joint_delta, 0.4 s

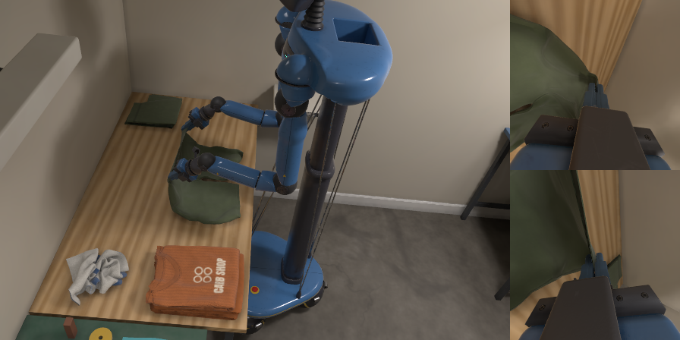R joints 8 -12 111 7 -54 -99, 513 -254 196, 70 0 -71, 71 -1 70, 7. L joints -12 -11 108 10 -51 93, 513 93 197, 68 -28 -68, 71 0 71, 3. Torso joints 841. Base. Camera 235 1457 1479, -4 -75 -66, -99 -4 10

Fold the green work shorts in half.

R487585371481498513498 L508584372491490507502 B500500500
